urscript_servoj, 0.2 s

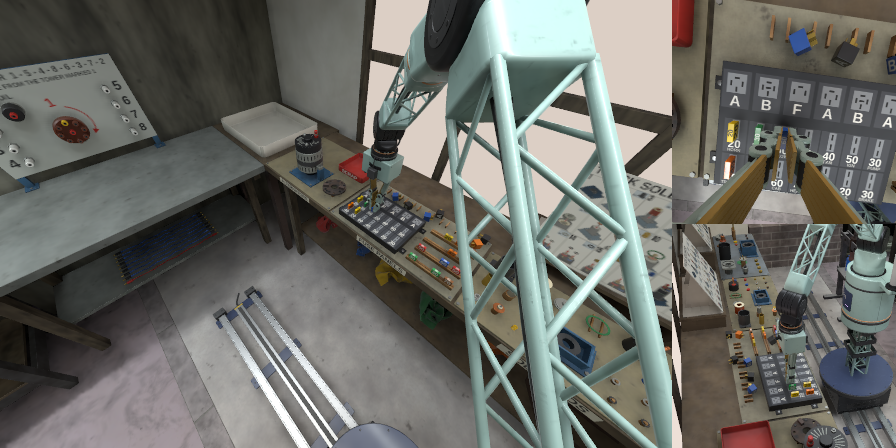R joints -47 51 84 0 45 47, 643 656 44, 0 0 -100, -1 -100 0, 7. Torso joints 155. Base. Camera 35 266 711, 47 48 -74, 71 -70 0
servoj([-0.8184, 0.8941, 1.4628, 0.0037, 0.7874, 0.8210])
rq_move(245)
set_torso([0.155])
set_base([0.000, 0.000, 0.0000])

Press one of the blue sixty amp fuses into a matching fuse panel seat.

servoj([-0.8184, 0.8932, 1.4637, 0.0037, 0.7871, 0.8209])
rq_move(223)
